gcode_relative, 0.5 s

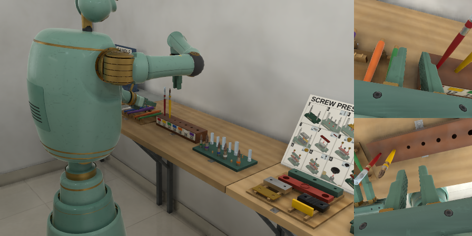R 509 7 225, 1 0 -100, 1 -100 0, 19. L 471 164 106, 93 1 -37, 1 -100 0, 21. Base. Camera -523 -1304 647, 58 74 -33, 79 -62 1

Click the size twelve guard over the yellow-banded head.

T1 G91 G1 X2.7 Y-131.0 Z-49.2
